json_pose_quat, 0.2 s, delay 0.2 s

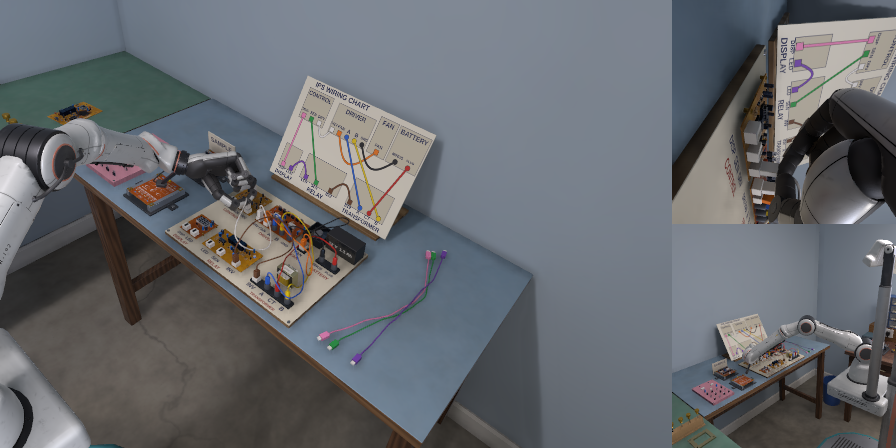R 792 156 876, 8 -86 -51, 99 2 13, 0, tips 23 57 153, 27 72 155, 9 64 89, -15 61 80, -31 59 72. Base. Camera 114 -591 1719, 62 42 -66, 63 -77 11
{"arm": {"position": [0.792, 0.156, 0.876], "rotation": [0.392, 0.630, 0.597, -0.305], "gripper": 0.000, "thumb": [0.023, 0.057, 0.153], "index": [0.027, 0.072, 0.155], "middle": [0.009, 0.064, 0.089], "ring": [-0.015, 0.061, 0.080], "little": [-0.031, 0.059, 0.072]}, "base": [0.000, 0.000, 0.000]}

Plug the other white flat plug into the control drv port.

{"arm": {"position": [0.792, 0.157, 0.872], "rotation": [0.390, 0.628, 0.598, -0.310], "thumb": [0.025, 0.049, 0.154], "index": [0.026, 0.084, 0.156], "middle": [0.009, 0.063, 0.098], "ring": [-0.014, 0.059, 0.088], "little": [-0.031, 0.056, 0.082]}}
